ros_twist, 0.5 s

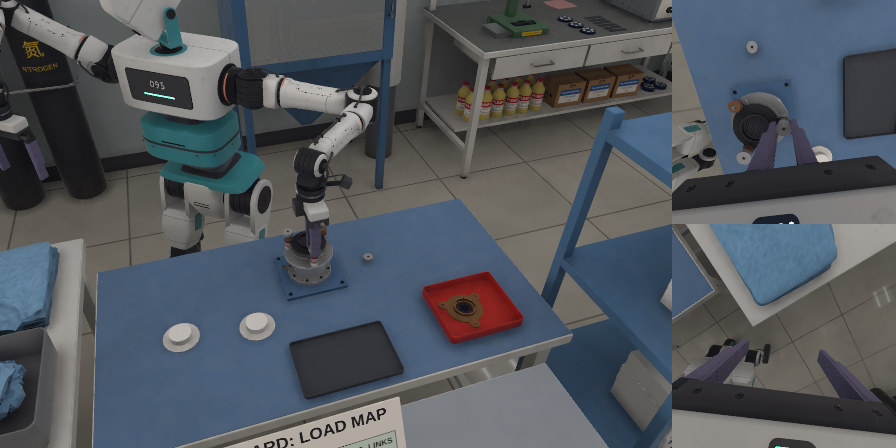R 395 -322 225, 0 0 -100, 0 -100 0, 128. L 328 529 143, 0 0 -100, 78 63 0, 25. Base. Camera 1271 948 1068, -72 -27 -63, -35 94 0

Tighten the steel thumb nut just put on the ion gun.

right_twist: {linear: {x: 0.000, y: 0.000, z: 0.000}, angular: {x: 0.00, y: 0.00, z: 0.00}}
right_gripper: {position: 0.128}
left_twist: {linear: {x: 0.000, y: 0.000, z: -0.002}, angular: {x: 0.00, y: 0.00, z: -2.09}}
left_gripper: {position: 0.000}
cmd_vel: {linear: {x: 0.000, y: 0.000}, angular: {z: 0.000}}
